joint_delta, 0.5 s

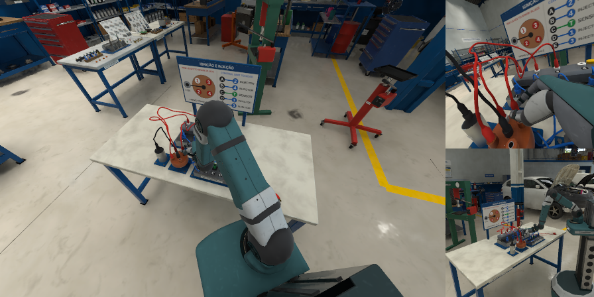R joints -12 47 120 -54 69, 644 166 930, 52 69 -51, 81 -59 3, 2, tips 15 35 124, 16 61 126, 7 45 63. Torso joints 673. Base. Head -19 49. Camera 14 148 1622, 62 -22 -76, -33 -94 0

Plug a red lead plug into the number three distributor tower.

R500518492490500498t501511497i502487496m500500501 B500500500
